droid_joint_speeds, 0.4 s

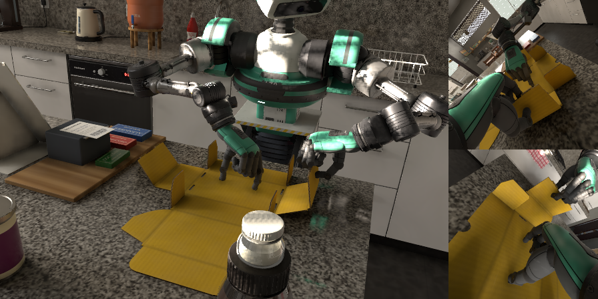R joints 81 29 -74 95 83 -61 -26, 509 39 18, 15 -2 -99, 10 99 0, 50, tips 15 0 125, 14 86 126, 6 43 74, -10 40 66, -22 39 60. L joints 69 55 -51 84 122 -80 -68, 519 199 78, 2 -30 -95, 1 95 -30, 5, tips 18 -28 112, 20 -47 107, 6 -50 66, -10 -43 57, -22 -42 51. Torso joints 228. Base. Camera 1342 288 474, -86 -31 -40, -36 93 5

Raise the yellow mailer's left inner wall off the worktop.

[0.01, -0.02, -0.01, -0.01, -0.01, -0.01, 0.02, 0.38, 0.000, 0.000, 0.000, 0.001, 0.019, -0.005, 0.000, 0.000, 0.000, 0.000, 0.000, 0.000, 0.000, 0.000, 0.000, -0.26, -0.09, 0.21, 0.00, 0.39, 0.19, -0.17, 1.00, -0.003, 0.010, 0.015, 0.002, 0.009, -0.015, 0.000, 0.002, -0.003, 0.000, 0.000, 0.000, 0.000, 0.000, 0.000, -0.001, 0.000, -0.001, -0.006]
